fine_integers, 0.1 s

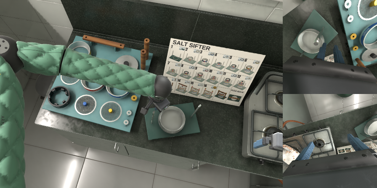R 548 -424 304, 0 0 -100, 0 100 0, 110. L 662 21 157, 2 4 -100, 62 79 5, 24. Camera 333 3 1088, 37 9 -93, 24 -97 0
54785,-42366,30350,-10,-31391,0,11000,66225,2147,15731,10221,29607,706,2443

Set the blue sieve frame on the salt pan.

54803,-42366,30404,-3,-31388,-1,11000,67610,7025,15410,10873,29408,521,2443
